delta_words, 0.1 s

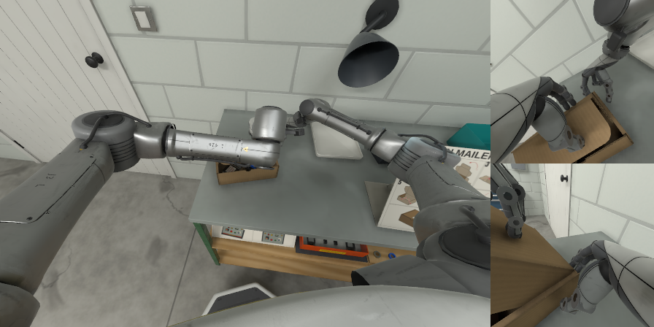R 105 597 591, -36 87 -34, -68 0 73, 59, tips 12 13 134, 26 89 135, 7 89 135, -11 43 71. L 56 492 485, -1 100 9, 14 9 -99, 61, tips 12 -11 134, 26 -89 135, 7 -88 135, -11 -43 71. Base. Head -13 51. Camera 1442, 0 78 63, 100 0 0

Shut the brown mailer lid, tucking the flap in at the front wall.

R away 1 open 1t500500500i500500500m500500500r500500499 L left 1 down 24 away 9 tipaway 5 tipleft 1 close 2t500498501i500499500m500500500r500499500 B500500500
